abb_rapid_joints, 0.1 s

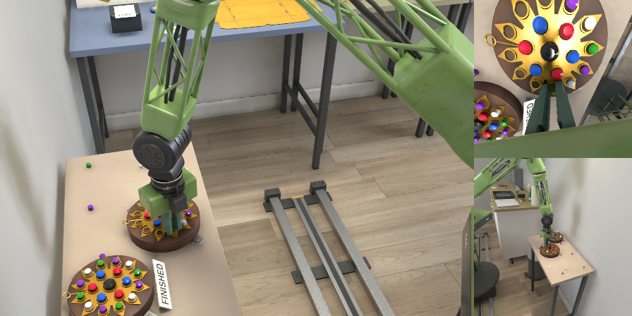R joints -2 47 118 0 14 33, 757 21 34, 0 0 -100, -52 -86 0, 12. Torso joints 696. Camera 370 680 839, 27 -73 -63, -94 -34 0
MoveAbsJ [-1.7,47.3,118.5,-0.4,14.2,33.2], vmax, fine, tool0;
g_MoveTo 11.8;
Set_torso [695.6];

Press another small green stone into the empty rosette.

MoveAbsJ [-1.7,47.3,118.4,-0.2,14.2,33.0], vmax, fine, tool0;
g_MoveTo 26.2;
